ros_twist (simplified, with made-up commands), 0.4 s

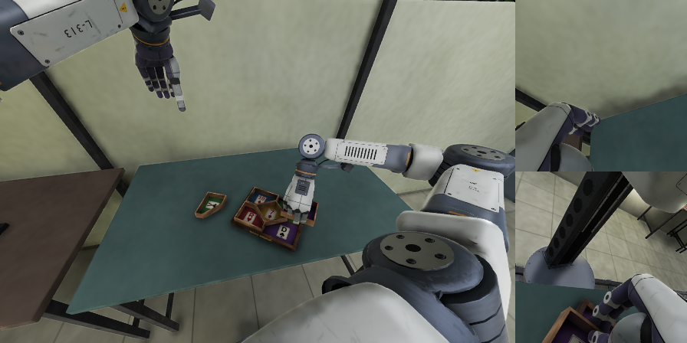R 314 -325 93, 2 -2 -100, -60 80 -3, 0, tips 15 40 124, 23 54 125, 7 53 125, -10 41 57, -22 41 52. L 615 -111 410, 0 0 -100, -100 0 0, 96, tips 15 12 123, 21 -106 124, 4 -106 125, -13 -107 122, -28 -104 102. Base. Camera 121 -45 562, 63 -40 -66, -54 -84 0

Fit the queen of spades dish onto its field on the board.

right_twist: {linear: {x: -0.001, y: 0.155, z: -0.027}, angular: {x: 0.00, y: -0.01, z: -0.17}}
right_gripper: {position: 0.000}
right_thumb: {thumb_x: 0.000, thumb_y: 0.000, thumb_z: 0.000}
right_index: {index_x: 0.000, index_y: 0.000, index_z: 0.000}
right_middle: {middle_x: 0.000, middle_y: 0.000, middle_z: 0.000}
right_ring: {ring_x: -0.002, ring_y: 0.002, ring_z: -0.002}
right_little: {little_x: 0.000, little_y: 0.000, little_z: 0.000}
left_twist: {linear: {x: 0.000, y: 0.000, z: 0.000}, angular: {x: 0.00, y: 0.00, z: 0.00}}
left_gripper: {position: 0.096}
left_thumb: {thumb_x: 0.000, thumb_y: 0.000, thumb_z: 0.000}
left_index: {index_x: 0.000, index_y: 0.000, index_z: 0.000}
left_middle: {middle_x: 0.000, middle_y: 0.000, middle_z: 0.000}
left_ring: {ring_x: 0.000, ring_y: 0.000, ring_z: 0.000}
left_little: {little_x: 0.000, little_y: 0.000, little_z: 0.000}
cmd_vel: {linear: {x: 0.000, y: 0.000}, angular: {z: 0.000}}
